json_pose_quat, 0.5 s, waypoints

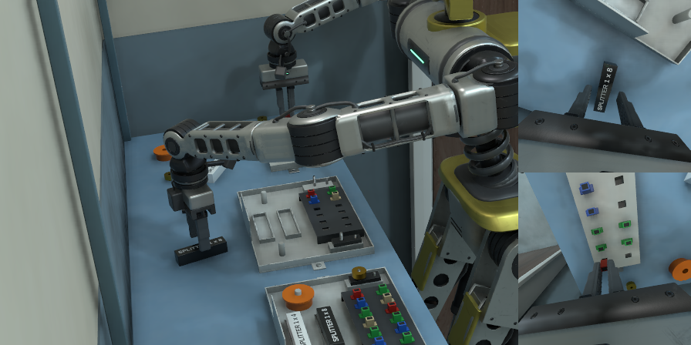R 286 -477 65, 0 -1 -100, 100 0 0, 12. L 550 3 44, 0 0 -100, -23 97 0, 46. Base. Camera 579 1427 897, -10 -88 -46, -98 16 -10
{"right": {"position": [0.286, -0.477, 0.065], "rotation": [0.003, 0.706, 0.708, 0.000], "gripper": 0.012}, "left": {"position": [0.550, 0.003, 0.044], "rotation": [0.000, 0.118, -0.993, 0.001], "gripper": 0.046}, "base": [0.000, 0.000, 0.000]}

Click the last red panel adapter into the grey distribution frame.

{"right": {"position": [0.288, -0.293, 0.089], "rotation": [-0.001, 0.707, 0.707, -0.001], "gripper": 0.008}}
